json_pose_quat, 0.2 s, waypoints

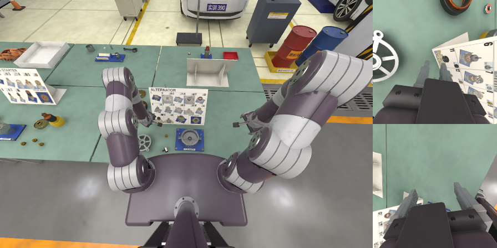R 342 -351 280, 33 -19 -92, -90 -37 -24, 94. L 456 254 121, 41 5 -91, 77 -56 31, 28. Base. Head 0 62. Camera 7 0 918, 47 0 -88, 0 -100 0
{"right": {"position": [0.342, -0.351, 0.280], "rotation": [0.016, -0.804, 0.562, -0.194], "gripper": 0.094}, "left": {"position": [0.456, 0.254, 0.121], "rotation": [0.074, 0.862, 0.462, 0.196], "gripper": 0.028}, "base": [0.000, 0.000, 0.000], "head": [0.001, 1.081]}

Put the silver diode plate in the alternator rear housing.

{"left": {"position": [0.458, 0.270, 0.122], "rotation": [0.069, 0.845, 0.492, 0.199]}, "head": [0.000, 1.081]}
